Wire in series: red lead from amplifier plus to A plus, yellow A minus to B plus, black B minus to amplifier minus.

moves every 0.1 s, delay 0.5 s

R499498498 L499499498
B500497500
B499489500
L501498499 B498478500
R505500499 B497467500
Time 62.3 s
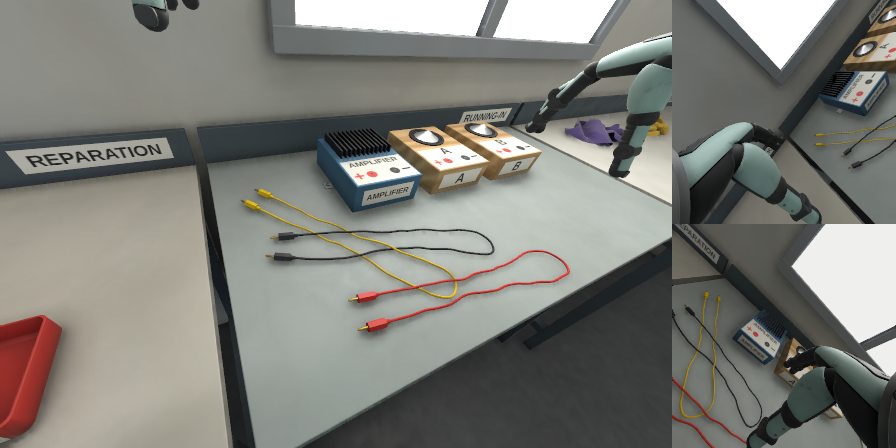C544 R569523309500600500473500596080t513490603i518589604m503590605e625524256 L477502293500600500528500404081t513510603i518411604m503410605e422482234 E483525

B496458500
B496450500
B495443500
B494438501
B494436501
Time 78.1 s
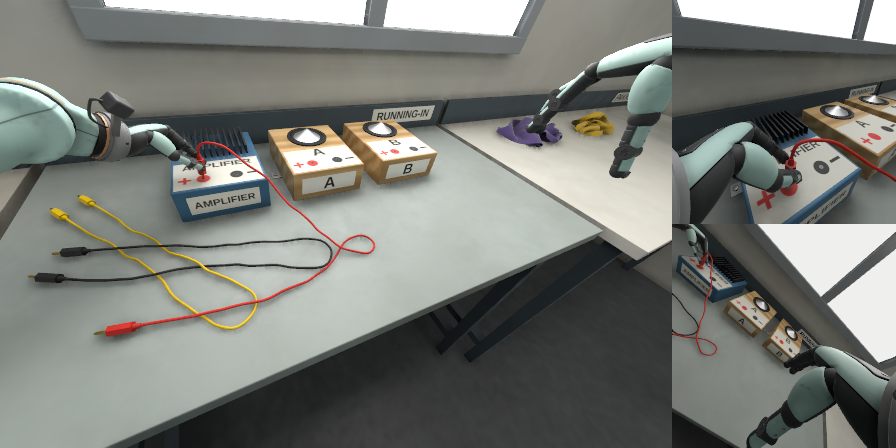C544 R569523309500600500473500596080t513490603i518589604m503590605e626524256 L444563346568571519527500404002t514471605i514451607m505462553e390541247 E483525

L499503499t503468483i504533482
L499506499t503466481i503535479
L500510499
L499510499i506535480
L497511499i506531482
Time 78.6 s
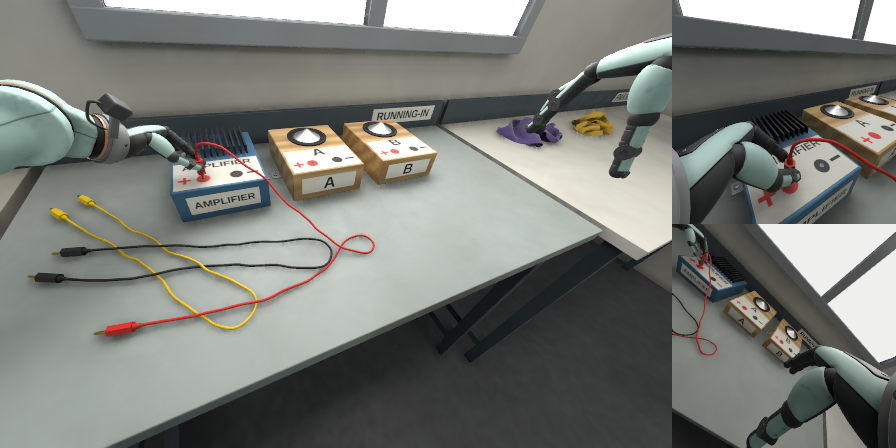C544 R569523309500600500473500596080t513490603i518589604m503590605e626524256 L444563346568570519527500404001t513470605i517451607m505462553e390541247 E483525

L497512499
L496511499t501470484i506532480
hold
hold
hold
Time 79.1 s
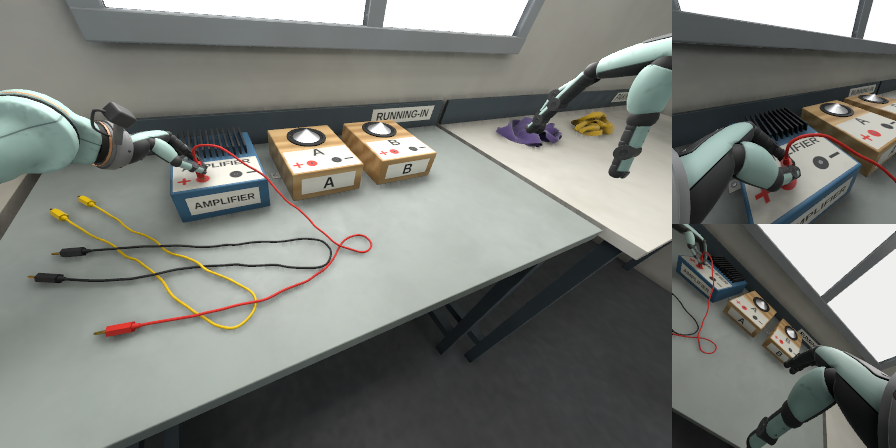C544 R569524309500600500473500596080t513490603i518589604m503590605e625524256 L444565346569570519527500404000t516467604i514455606m505462553e389543247 E483525

hold
hold
hold
hold
hold
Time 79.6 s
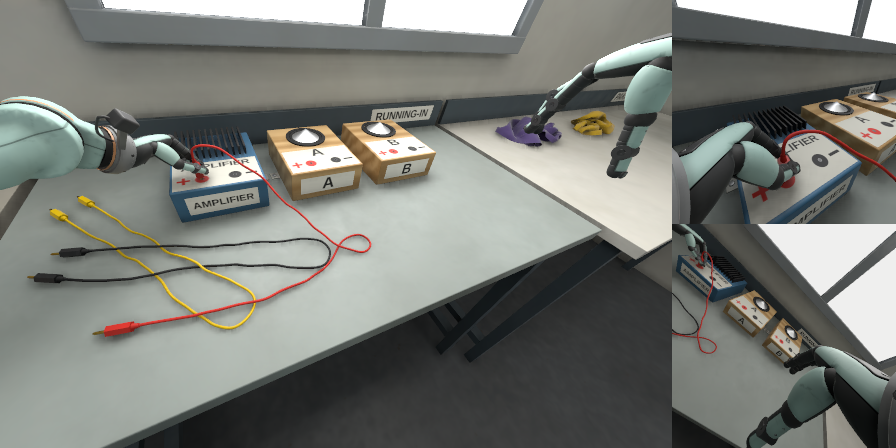C544 R568524309500600500473500596080t513490603i518589604m503590605e625524256 L445566346568570519527501404000t518464603i515457605m505462553e389543248 E483525

L494505498t499476487i505528483
L493502498t499489495i502514494
L493500498t500501500i500500501
L493498498i500499500
L493497497t500500499i501499499
L495495497t498499499i500500499
L497489497t497500499i500498499
L497484497t495496499i500498498m500501502
L498484497t494500499i499494496m500501504
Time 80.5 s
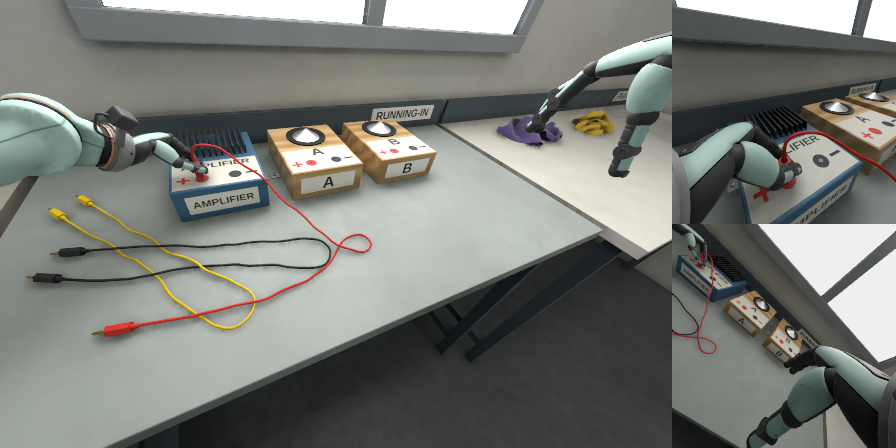C544 R569523309500600500473500596080t513490603i518589604m503590605e625524255 L444566346568571519527500404000t520468604i514453606m505462553e389542247 E483525

L499487498t494501499i499493495m500500505
Lt493503500i498492497m500500506
L499497499t497503501i499496501
Lt499501501i499501503m500500504
Lt501496500i500499502m500500503
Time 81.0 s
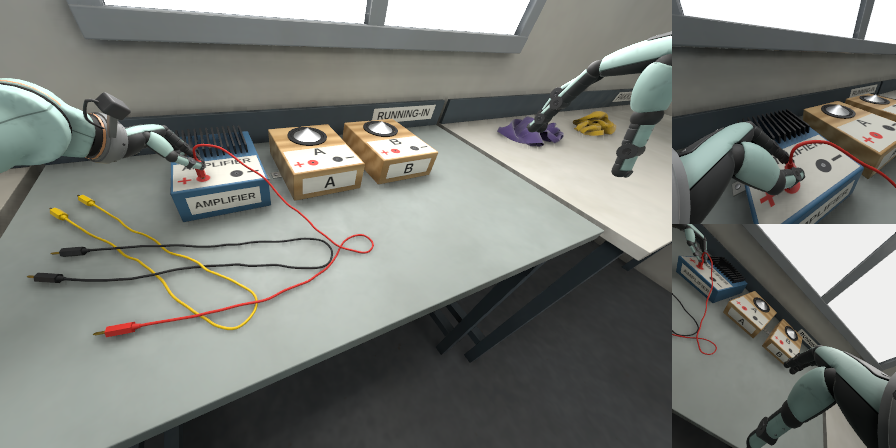C544 R569523309500600500473500596080t513490603i518589604m503590605e626524255 L444561345568571519527500404002t517472604i514450606m505463554e390540247 E483525

L500499498t501495500i500502501
Li501504500
Lt500497500i500504500
Lt500496500i500505500
Li500504500
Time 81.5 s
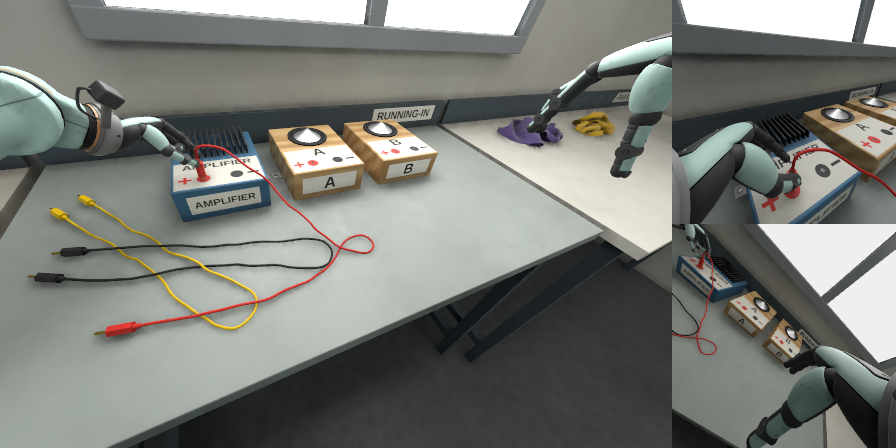C544 R569523309500600500473500596080t513490603i518589604m503590605e626524255 L444560346568571519527500404007t512474604i512445605m505463561e390539247 E483525

Lt500501500i500504500
Li500505500
Li500505500
Li501505500
Lt500499500i500502500
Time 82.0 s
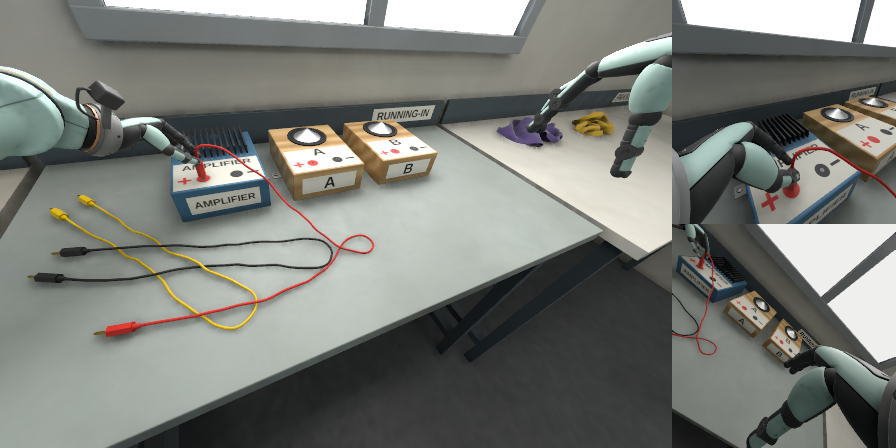C544 R569523309500600500473500596080t513490603i518589604m503590605e626524256 L444560345568571519527500404000t513469604i513449605m505463562e390540247 E483525

Lt501492498i501506497m500500499
Lt501486495i502511494m500500497
Lt502482493i503516492
L500500499t502483494m500500497
L501503499m500500497
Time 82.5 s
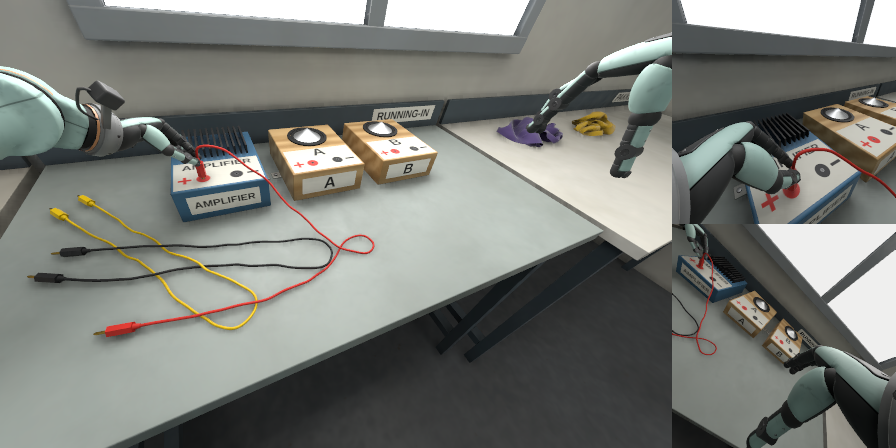C544 R569523309500600500473500596080t513490603i518589604m503590605e626524255 L444560345568571519527500404000t513471605i514454606m505463562e390540247 E483525

L501506499i502516493
L501509499m500500497
L502512500
L502514501e502504503
L502517501m500500498e502504503
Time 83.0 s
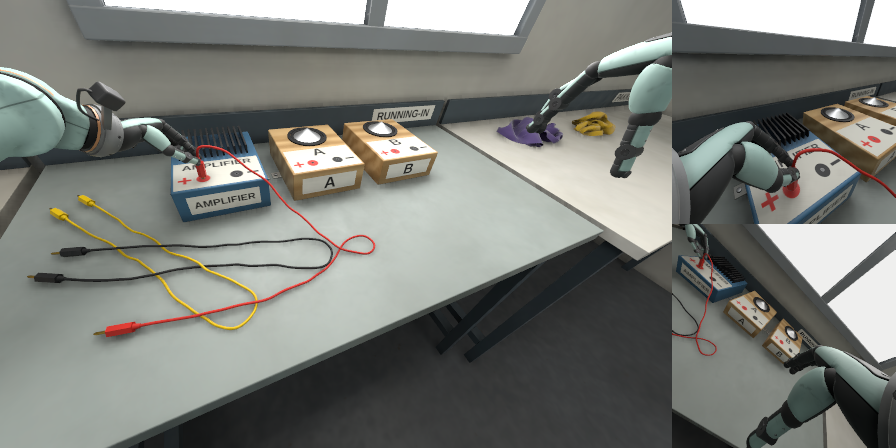C544 R569523309500600500473500596080t513490603i518589604m503590605e626524256 L444560346568570519527500404000t514468604i515455605m505463559e390540247 E483525

L502519501
L502519501
Lm500499498
hold
hold
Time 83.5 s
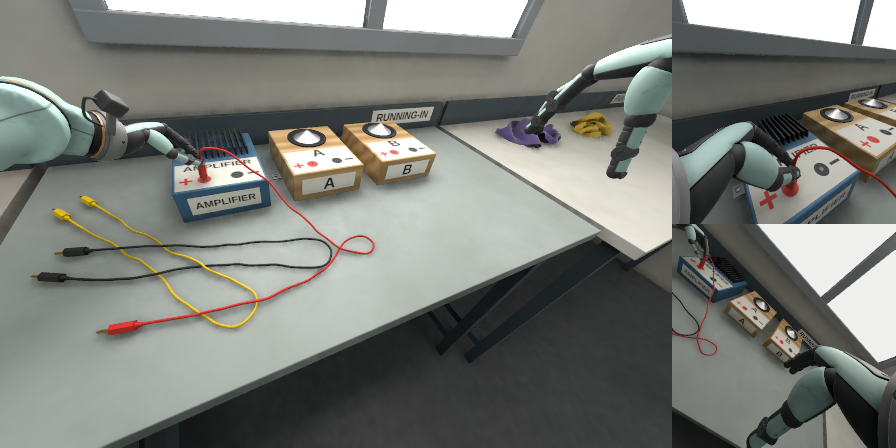C543 R569524310500600500473500596080t513490603i518589604m503590605e625524257 L444561347569570521527502404000t515468604i515454605m505463555e390541248 E483525

L504508501
L504501501
L504497500
L503495500i502515494
L503495499t500491496i501508496m500500502
Lt499504499i499494500m500501503
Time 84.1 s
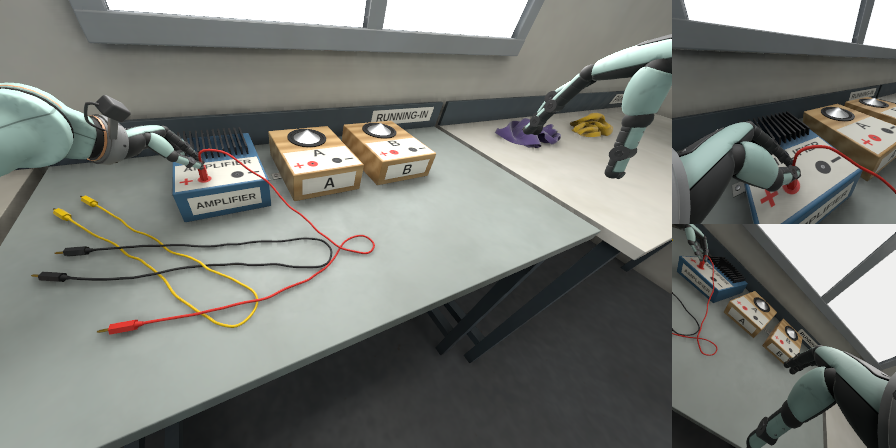C543 R569524310500600500473500596080t513490603i518589604m503590605e625524257 L444562347569570520527501404000t515468604i515455605m505462553e390541248 E483525

Lt500513500i498485500m500500507
Lt501514500i498483500m500501507
hold
Lt500505500i499495500m500501503
Lm500500502
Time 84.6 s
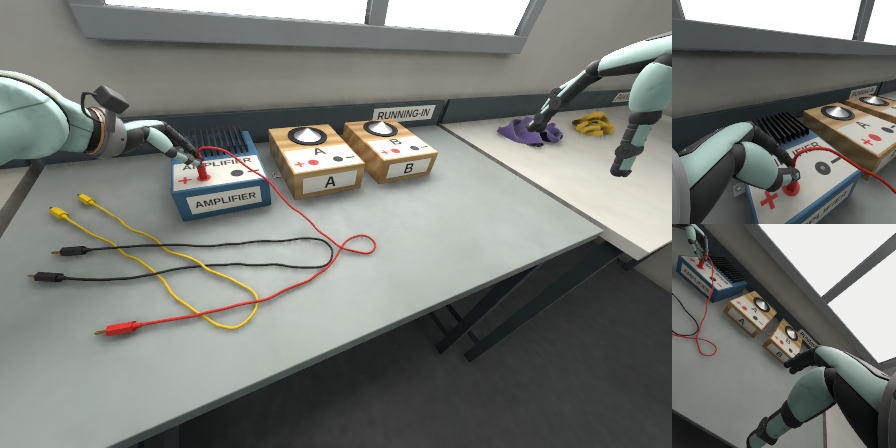C544 R569523309500600500473500596080t513490603i518589604m503590605e626524255 L445561346568571519527500404000t512469604i515455605m505462554e391539247 E483525

hold
hold
hold
L500500499
L498499499
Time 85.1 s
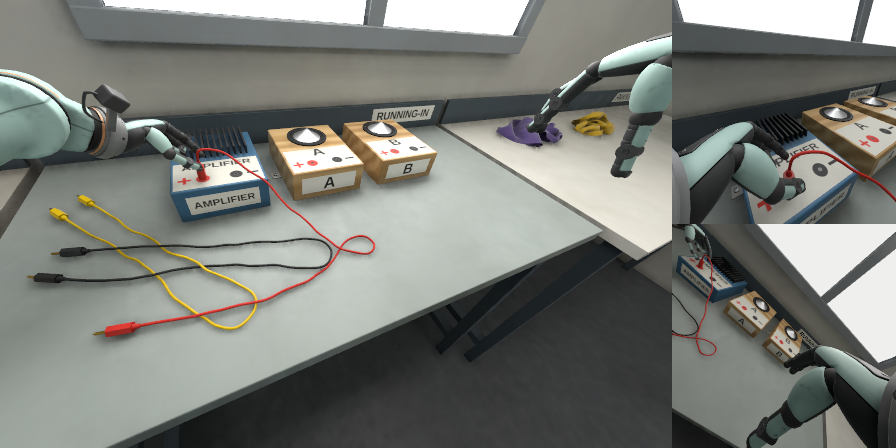C544 R569523309500600500473500596080t513490603i518589604m503590605e626524255 L445561346568571519527500404019t513483604i512438605m505464561e390539247 E483525

L492490497
L485479494500500501500
L480469490499500505500
L480464488497500510500
L486463486496501515500
L495466483495501518500
L501473477495500519500
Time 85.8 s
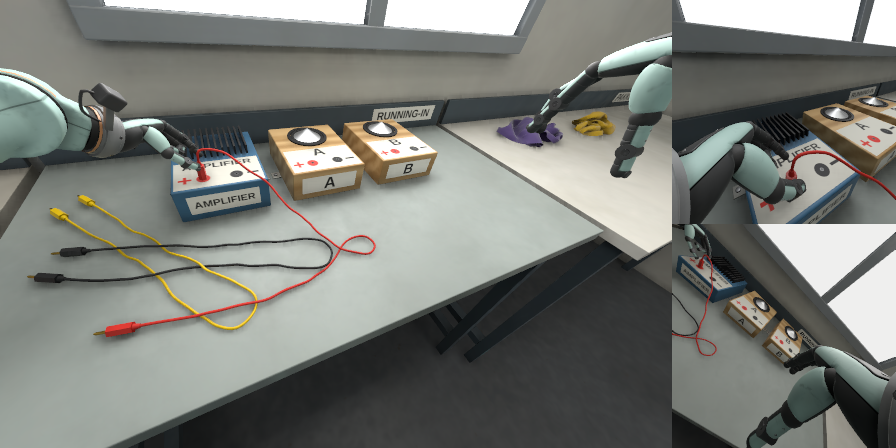C544 R569523309500600500473500596080t513490603i518589604m503590605e626524255 L443558345568571519527500404019t513483604i512439605m506463562e389538245 E483525

L504481470495500519500
L505488465495501519500
L506492463495501518500
L507495463494501518500
L507498464494501519500
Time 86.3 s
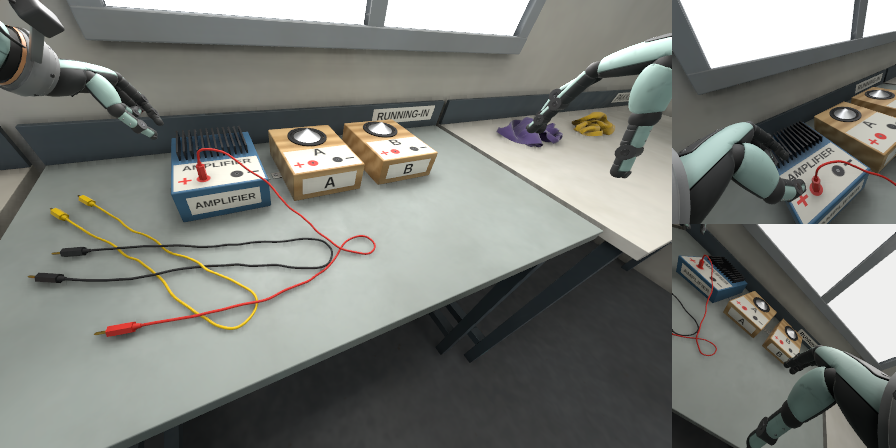C544 R569523309500600500473500596080t513490603i518589604m503590605e626524256 L435541338549586514526500403019t513483604i512439605m506463562e391523243 E483525

L507501464494501519500e505481492
L507503463495501519500
L506507464495501519500
L506512466494501519500
L507518469494500518500
